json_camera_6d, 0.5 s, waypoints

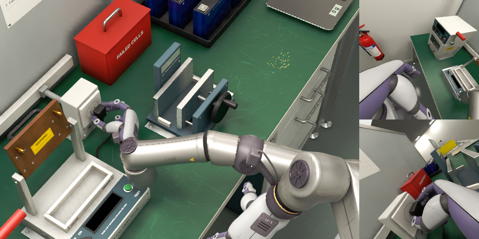R -220 -17 1672, -82 -25 52, 52 -70 49, 31, tips 17 28 136, 25 76 138, 6 75 138, -11 28 70. L 99 183 1126, -19 1 98, 51 -85 11, 106, tips 17 12 136, 28 -115 137, 5 -116 138, -18 -116 134. Camera 2227, -1 -62 -79
{"right": {"position": [-0.220, -0.017, 1.672], "rotation": [-0.242, -0.668, -0.704, 0.519, -0.702, 0.488], "gripper": 0.031, "thumb": [0.017, 0.028, 0.136], "index": [0.025, 0.076, 0.138], "middle": [0.006, 0.075, 0.138], "ring": [-0.011, 0.028, 0.070]}, "left": {"position": [0.099, 0.183, 1.126], "rotation": [-0.840, -0.520, -0.156, 0.509, -0.854, 0.106], "gripper": 0.106, "thumb": [0.017, 0.012, 0.136], "index": [0.028, -0.115, 0.137], "middle": [0.005, -0.116, 0.138], "ring": [-0.018, -0.116, 0.134]}}

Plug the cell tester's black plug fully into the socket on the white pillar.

{"right": {"position": [-0.234, -0.022, 1.677], "rotation": [-0.245, -0.670, -0.700, 0.510, -0.703, 0.495], "gripper": 0.015, "thumb": [0.024, 0.073, 0.116], "index": [0.023, 0.051, 0.130], "middle": [0.005, 0.051, 0.126], "ring": [-0.011, 0.028, 0.071]}, "left": {"position": [0.099, 0.183, 1.126], "rotation": [-0.840, -0.520, -0.155, 0.509, -0.854, 0.106], "gripper": 0.106, "thumb": [0.017, 0.012, 0.136], "index": [0.028, -0.115, 0.137], "middle": [0.006, -0.116, 0.138], "ring": [-0.018, -0.116, 0.134]}}
